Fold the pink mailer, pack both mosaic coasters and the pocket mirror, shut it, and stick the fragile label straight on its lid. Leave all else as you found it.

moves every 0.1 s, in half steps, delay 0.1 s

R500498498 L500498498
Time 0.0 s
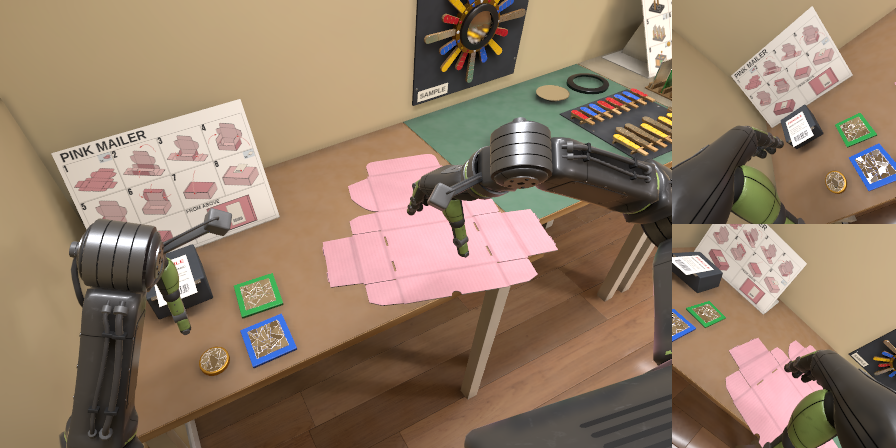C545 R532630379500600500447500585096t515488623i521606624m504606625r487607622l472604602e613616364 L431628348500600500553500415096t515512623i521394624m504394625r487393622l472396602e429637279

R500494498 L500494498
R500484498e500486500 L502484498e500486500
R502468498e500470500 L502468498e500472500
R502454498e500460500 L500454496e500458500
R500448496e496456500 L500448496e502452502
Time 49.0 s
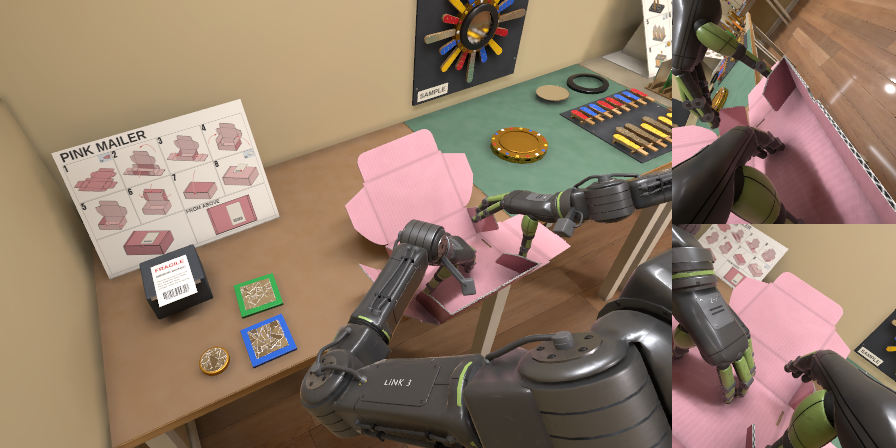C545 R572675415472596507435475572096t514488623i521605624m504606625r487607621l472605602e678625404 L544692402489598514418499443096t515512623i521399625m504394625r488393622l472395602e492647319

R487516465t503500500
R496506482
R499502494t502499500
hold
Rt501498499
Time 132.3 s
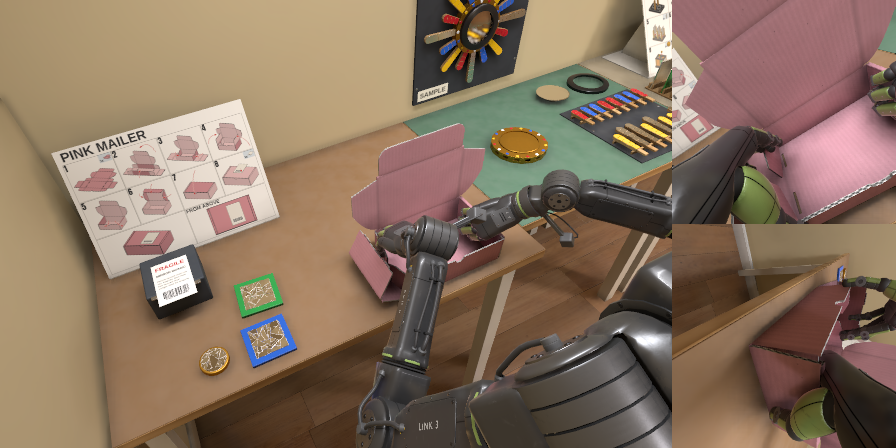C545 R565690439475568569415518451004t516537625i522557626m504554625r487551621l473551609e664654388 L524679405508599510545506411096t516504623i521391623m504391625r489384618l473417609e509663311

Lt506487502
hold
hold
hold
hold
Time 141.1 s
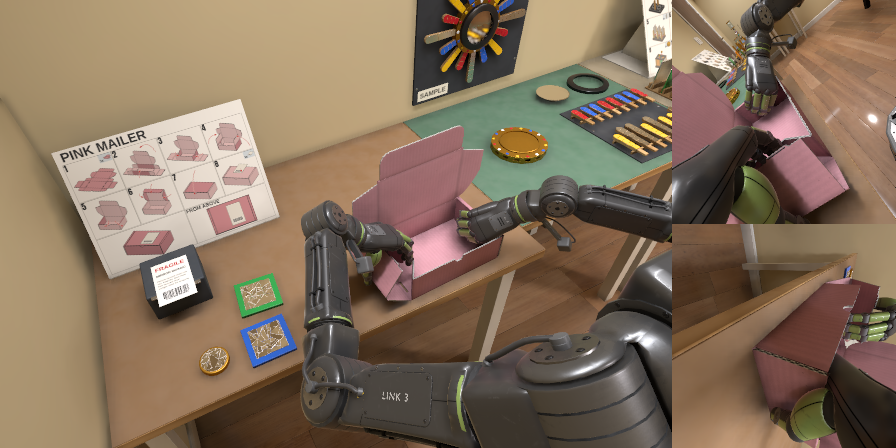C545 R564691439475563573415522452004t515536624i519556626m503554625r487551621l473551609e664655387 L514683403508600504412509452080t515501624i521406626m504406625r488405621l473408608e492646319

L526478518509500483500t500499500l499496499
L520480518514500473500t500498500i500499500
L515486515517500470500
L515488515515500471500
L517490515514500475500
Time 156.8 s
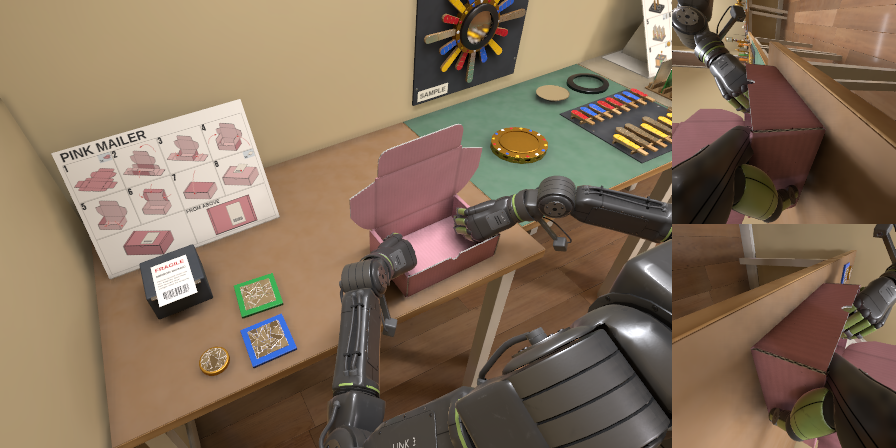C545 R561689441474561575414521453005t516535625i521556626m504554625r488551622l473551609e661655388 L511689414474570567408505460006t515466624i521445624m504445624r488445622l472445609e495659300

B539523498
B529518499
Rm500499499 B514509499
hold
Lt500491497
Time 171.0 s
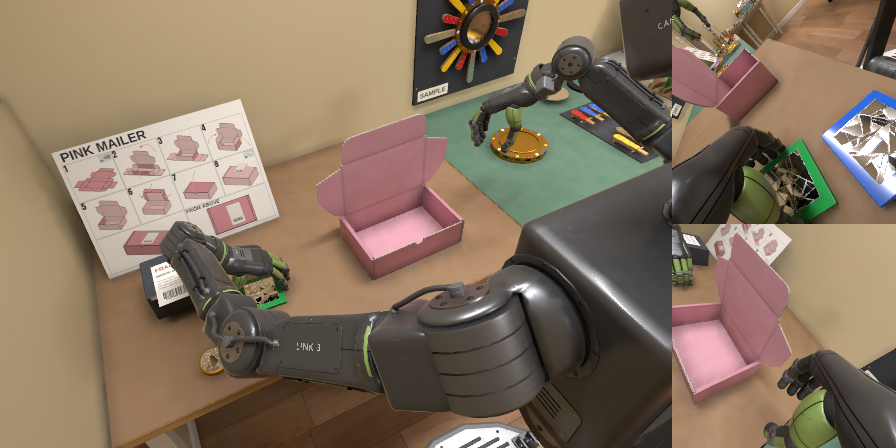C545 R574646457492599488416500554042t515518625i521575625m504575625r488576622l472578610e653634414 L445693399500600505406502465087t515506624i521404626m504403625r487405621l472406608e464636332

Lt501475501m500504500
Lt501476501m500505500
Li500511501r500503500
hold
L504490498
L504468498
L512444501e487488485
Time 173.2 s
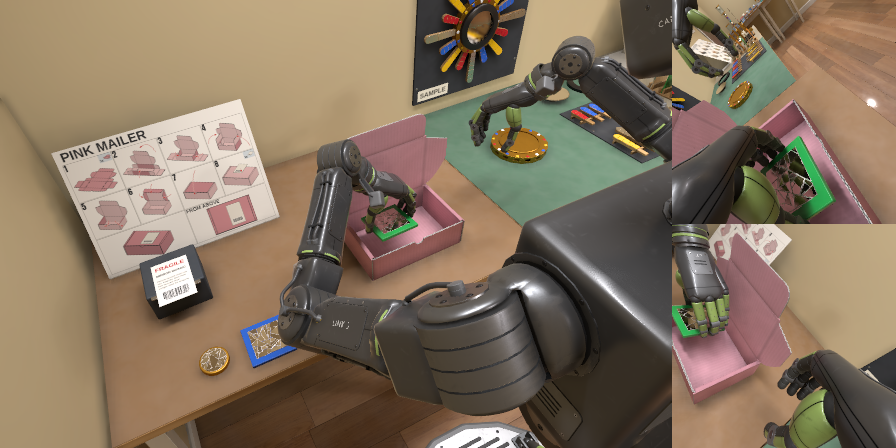C545 R574646458492599488416500554042t515518625i521575625m504575625r488576622l472578610e653634414 L517672428497600504412499453085t515502625i521403625m504402625r488408621l472406608e482645348

L524570520
L509570507
L502560500
L500542498
L500524498
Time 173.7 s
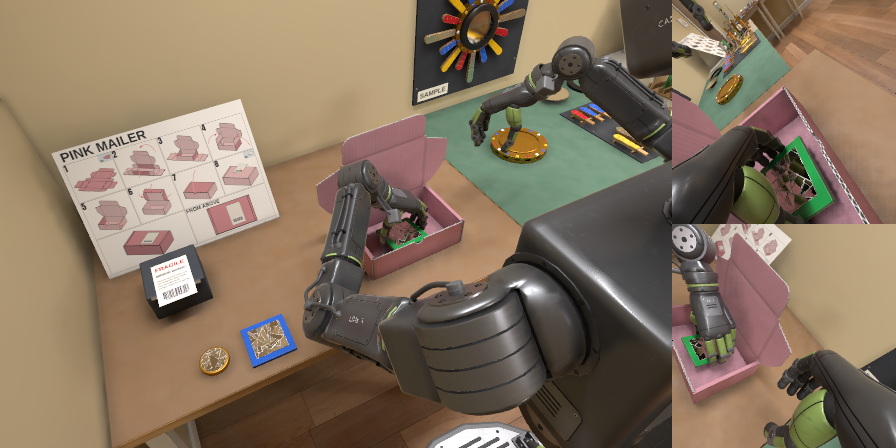C545 R574646458492599488416500554042t515518625i521575625m504575625r488576622l472578610e653634413 L524689434497600504412499453085t515502625i521403625m504402625r488408621l472406608e490649350

Li500514502r499500500
L498506496
hold
hold
L500498498500500500500
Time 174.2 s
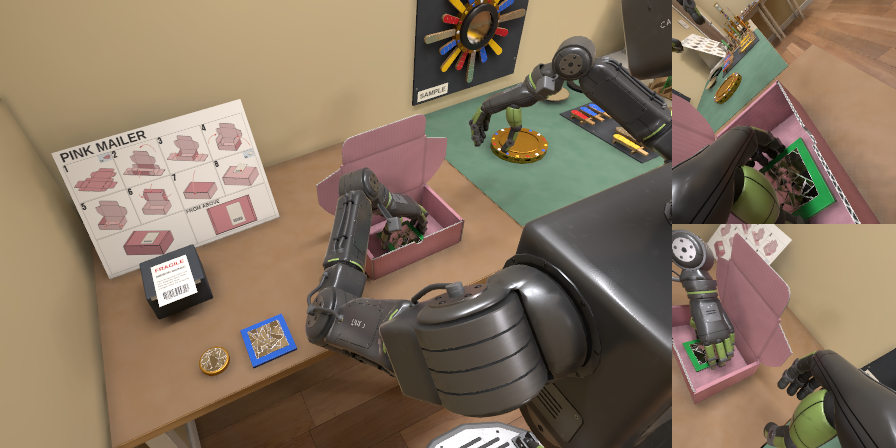C545 R574646457492599488416500554042t515518625i521575625m504575625r488576622l472578610e653634414 L524692434498600505412501453085t515502625i521403625m504402625r488408620l472406608e491650349

hold
hold
hold
L500498498500500500500
hold
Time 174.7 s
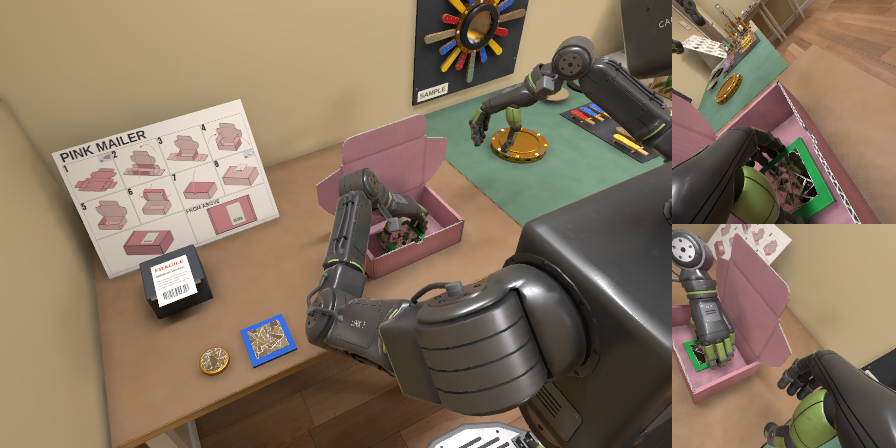C545 R574646457492599488416500554042t515518625i521575625m504575625r488576622l472578610e653634414 L524692434498600506412501453085t515502625i521403625m504402625r488408620l472406608e491651349

hold
hold
L500498498500500500500
hold
hold
hold
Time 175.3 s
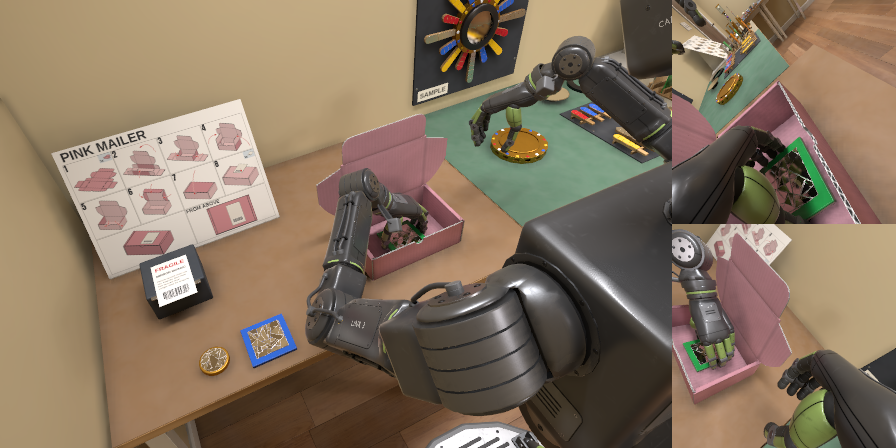C545 R574646457492599488416500554042t515518625i521575625m504575625r488576622l472578610e653634413 L524692434498600507412502453085t515502625i521403625m504402625r488408621l472406608e491651349

Lt500483501i500511501m501505500
Lt500494501i500504501m500502500
Lt500501500i500499500m500499500r500499500l500499500
Lt500503500i500497500m500497500r500497500l500497499
Lt500504500i500495500m500495500r500494500l500495498
Lt500508499i500493499m500492500r500486500l500492496
Lm500494500r500489500l500492496
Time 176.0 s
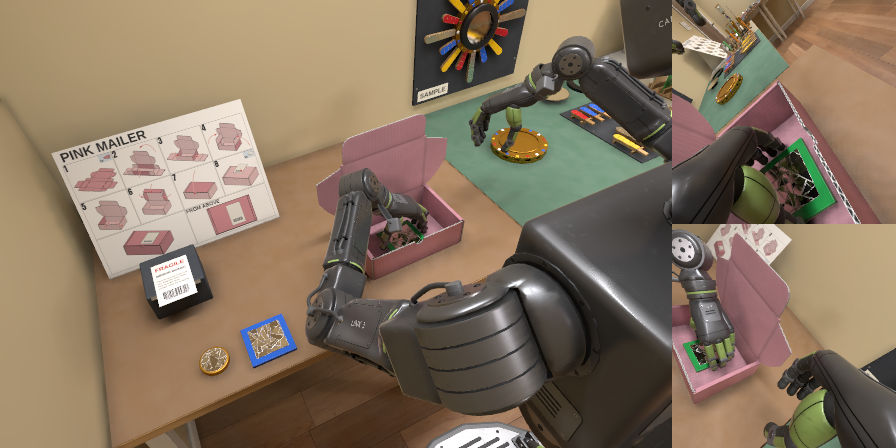C545 R574646458492599488416500554042t515518625i521575625m504575625r488576622l472578610e653634413 L524692434498600506412501453094t515507624i521398625m504398625r488404621l472403606e491651349

Lr500494500
Lr500497501
Ll499498499
L498496498
L498482496496500500500
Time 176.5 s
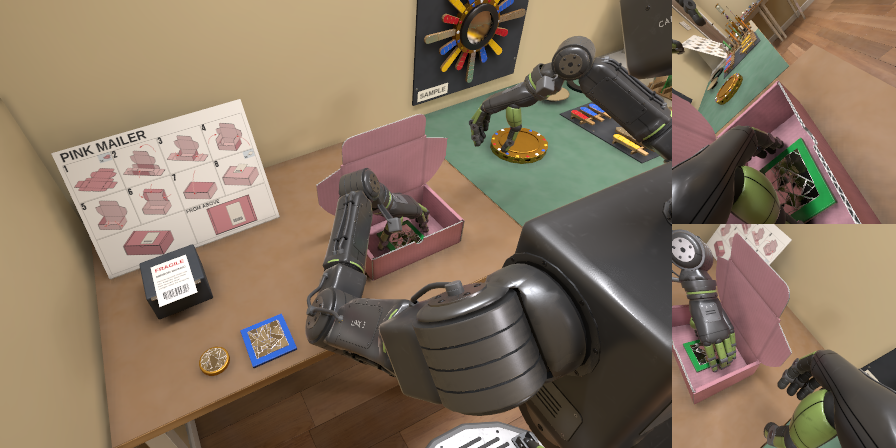C545 R574646457492599488416500554042t515518625i521575625m504575625r488576622l472578610e653634413 L524692434498600506412501453096t515512623i521395624m504394625r487393622l472396602e491651349

L495464494
L498438496
L498420496
L491420493500494500500
L479434486500488500500
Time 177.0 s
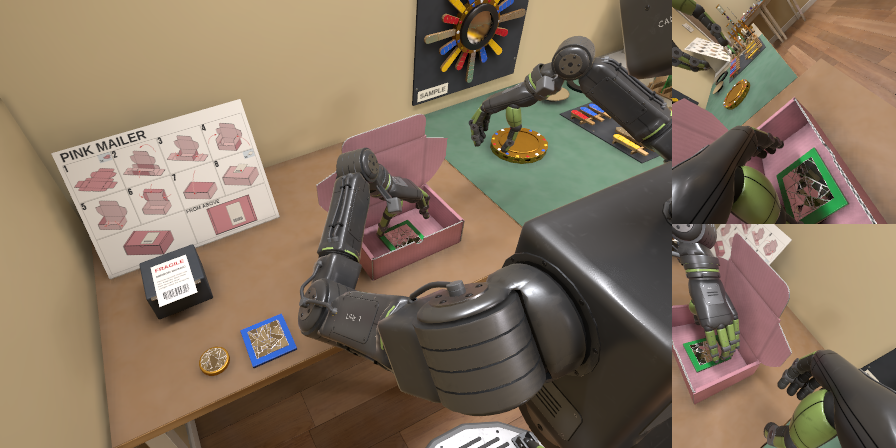C545 R574646457492599488416500554042t515518625i521575625m504575625r488576622l472578610e653634413 L524678434498600505412500452096t515512623i521395624m504394625r487393622l472396602e488647351

L455456474500478500500
L434474462500466500500
L413490448498456500500
L398494439498448500500
L392498435500444500500
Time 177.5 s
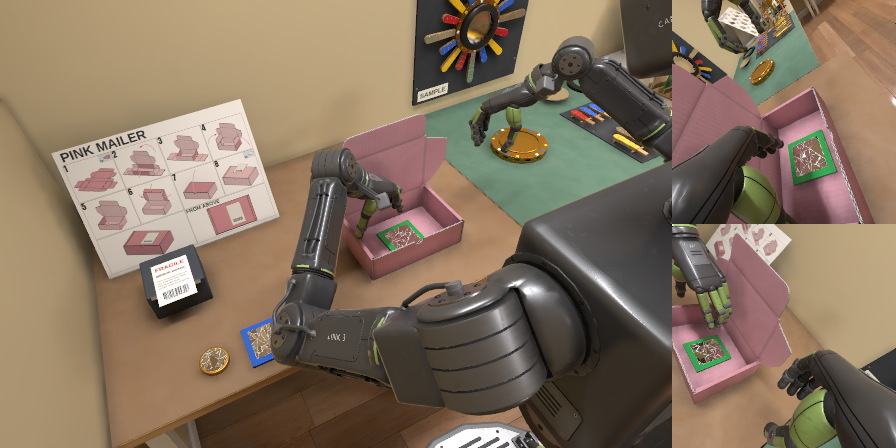C545 R574646457492599488416500554042t515518625i521575625m504575625r488576622l472578610e653634413 L507670424496600504430500429096t515512623i521395624m504394625r487393622l472395602e479647341

L394500433500442500500
L397502427498442500500
L403504422498444500500
L412510414500444502500e485502397
L419514407500446502500e494500392
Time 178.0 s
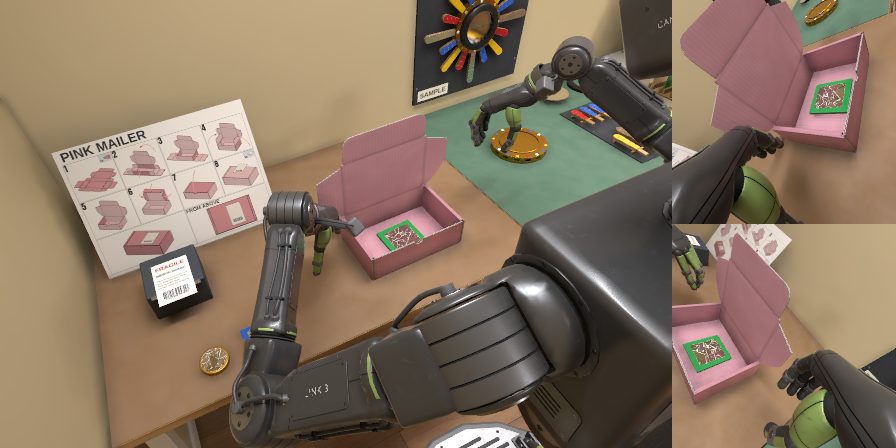C545 R574646457492599488416500554042t515518625i521575625m504575625r488576622l472578610e653634413 L479670405495600501476500403096t515512623i521395624m504394625r487393622l472396602e468649314

L423518402498446500500
L425518404498446500500
L429518406498448500500
L434516412500452500500
L447514428498462502500
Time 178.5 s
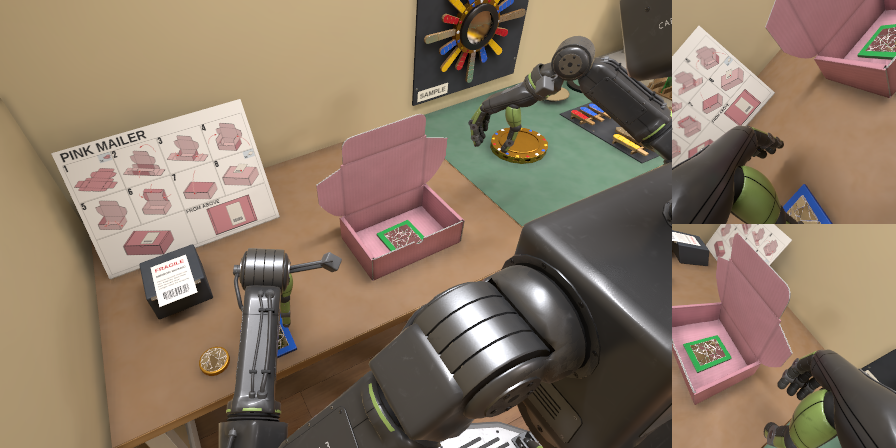C545 R574646457492599488416500554042t515518625i521575625m504575625r488576622l472578610e653634414 L459675380495600499526500403096t515512623i521395624m504394625r487393622l472396602e468646285

L463510451498474502500e519502464
L482504476
L495500490498496500500
L502498498
L504498500500500500500
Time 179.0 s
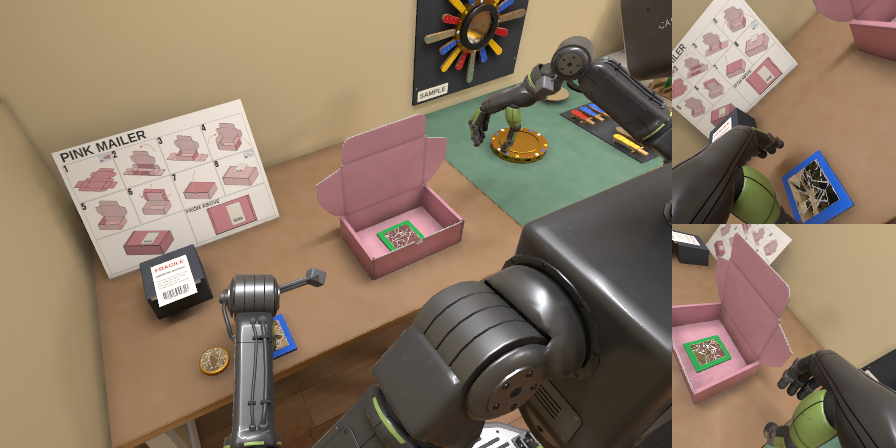C545 R574646457492599488416500554042t515518625i521575625m504575625r488576622l472578610e653634414 L452677371495600498541500409096t515512623i521395624m504394625r487393622l472396602e471645275

hold
hold
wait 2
L502502500
L502522498502500502500
L504542498
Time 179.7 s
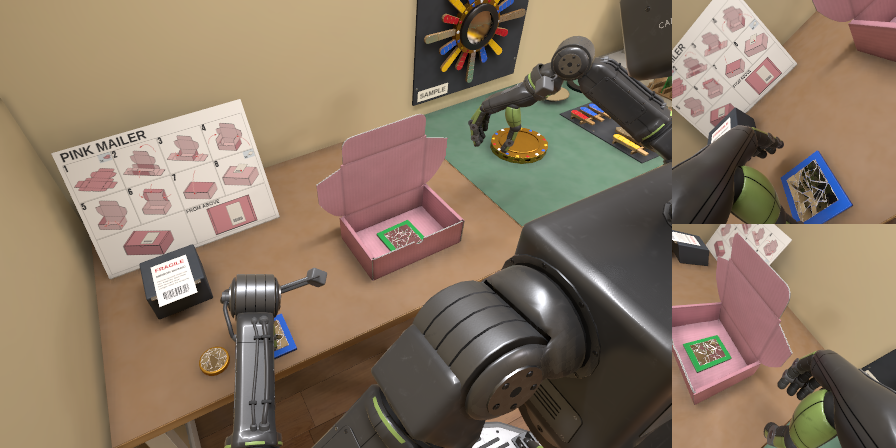C545 R574646457492599488416500554042t515518625i521575625m504575625r488576622l472578610e653634414 L452678371495600498541500409096t515512623i521395624m504394625r487393622l472396602e472645275

L504558498504500502500
L502560500
L504550498
L502532498
L502516498
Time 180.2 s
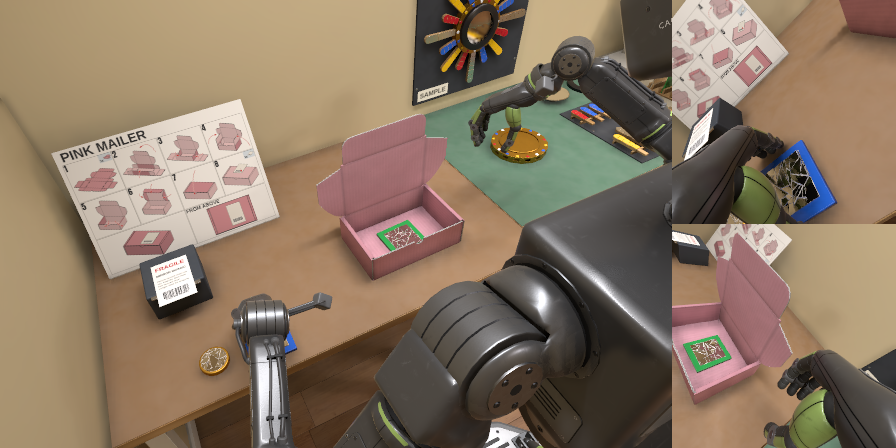C545 R574646457492599488416500554042t515518625i521575625m504575625r488576622l472578610e653634414 L452692371494600500541502409096t515512623i521395624m504394625r487393622l472396602e478650274

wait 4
Lt501499500
hold
hold
Lm501500500
hold
hold
hold
Lt501498500
Lm501500501
Lt501496501
Lt500497501
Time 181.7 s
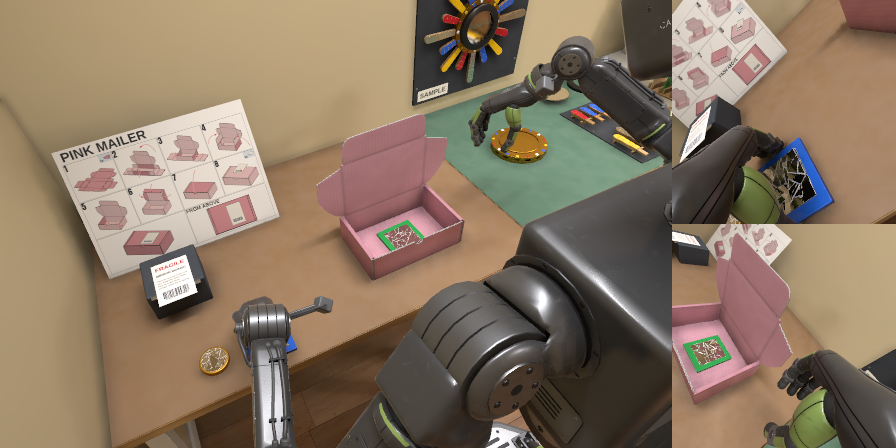C545 R574646457492599488416500554042t515518625i521575625m504575625r488576622l472578610e653634414 L452693371494600500541503409096t516511623i521395624m504394625r487393622l472396602e478651273

Lt500497501
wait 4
Lm501500500
hold
hold
Lt499498500
Lm500501500
Lt499482503i500512501m500512500r500512500l501509505
L500500500t500483502
Li500513500m500512500r500510499l501509504
Lt501498501i500496500m500512500r500510499l500509503
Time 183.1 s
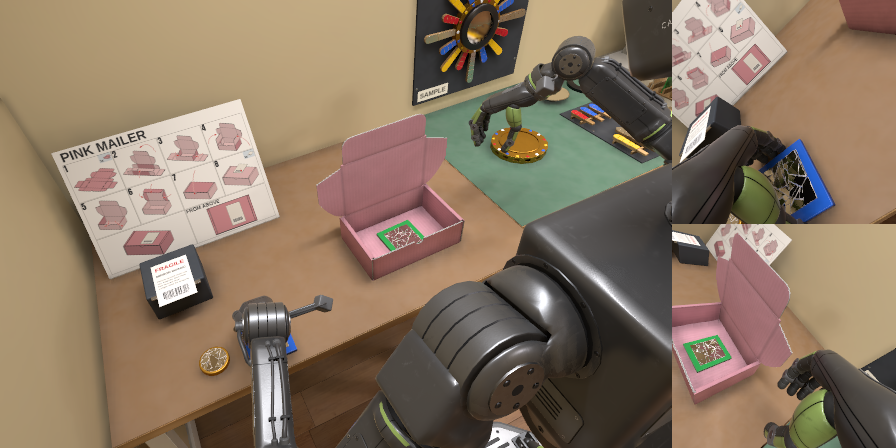C545 R574646457492599488416500554042t515518625i521575625m504575625r488576622l472578610e653634414 L452693371494600500541502409086t515504624i521403625m504402625r488403622l473403606e478651274

Lt500491501i500504501m500501500r500501500l500502501
Lt500482502i500508501m500502500r500502500
Lt500472501i500513501m500502500r500502501
Lt500474501i500510501m500504500r500502500
Lm500505500l500501500
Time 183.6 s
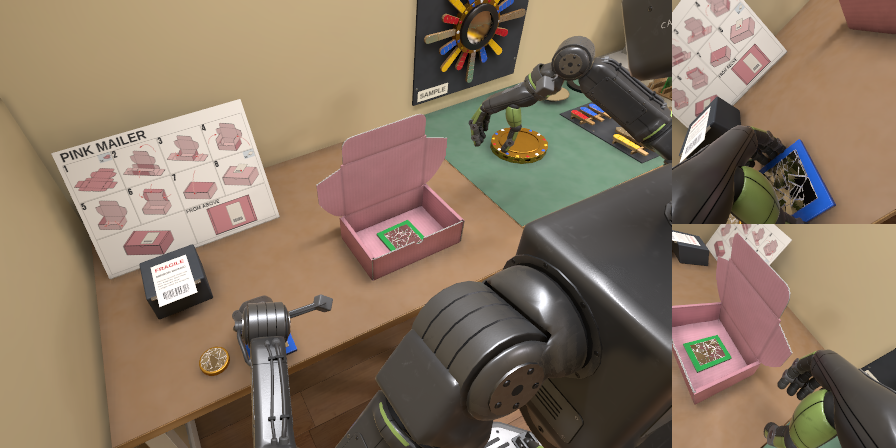C545 R574646457492599488416500554042t515518625i521575625m504575625r488576622l472578610e653634414 L452693371494600500541502409085t515504624i521404625m504403625r487405621l473406608e478651274

Li499511501
Lr500503501
hold
L500490498
L502468498
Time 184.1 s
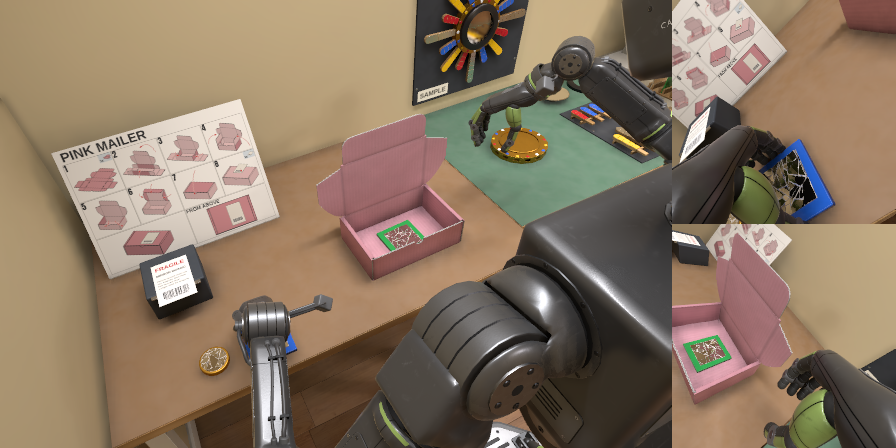C545 R574646457492599488416500554042t515518625i521575625m504575625r488576622l472578610e653634414 L452693371494600499541502409085t515503624i521404625m504403625r487405622l473407608e478651274

L505448506502502500500
L511440515500510500500i500512501m500507500r501502500
L525442536500524500500
L542452561500542500500
L554460584500556500500
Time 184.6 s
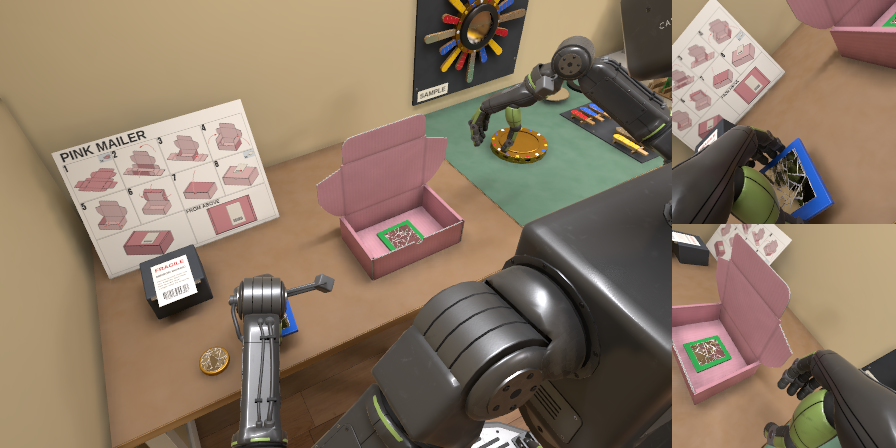C545 R574646457492599488416500554042t515518625i521575625m504575625r488576622l472578610e653634414 L456681377494600500529502404085t515503624i521403625m504403625r488405622l473407608e472647277

L563460597500564500500
L571460600500568500500
L579464597500570500500e495508623
L588470590500568500500
L600476583502564500500
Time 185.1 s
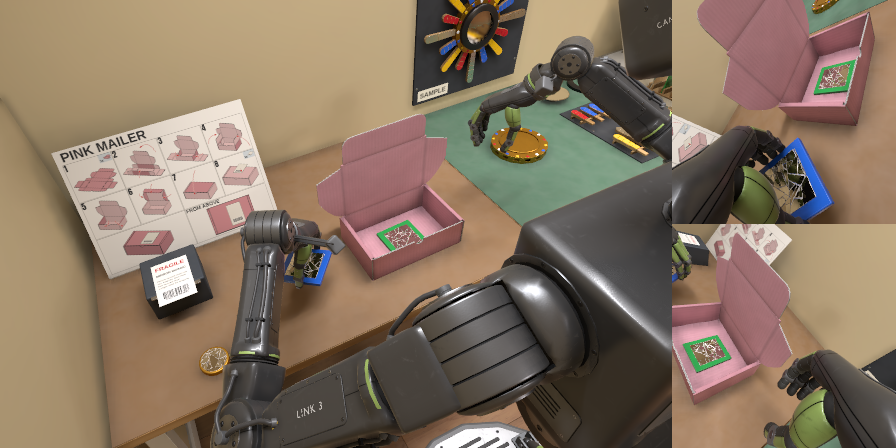C545 R574646457492599488416500554042t515518625i521575625m504575625r488576622l472578610e653634414 L474672402495600502470500405085t515503624i521403625m504403625r488405622l473407608e465646304

L609484573502560500500
L614490562500556500500
L616494558500552500500
L615496556500550500500
L603504551500544498500
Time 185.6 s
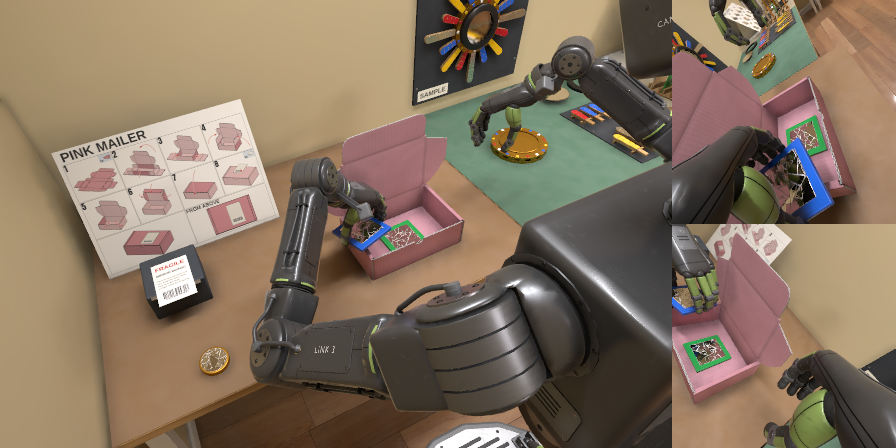C545 R574646457492599488416500554042t515518625i521575625m504575625r488576622l472578610e653634413 L504669421496600504425500434085t515503624i521403625m504403625r488405622l473407608e472646333

L584514545502534498500
L564532538502520500500
L545552534t499477501i500513502m501507500r499502500
L528562526500502500500
L513564513
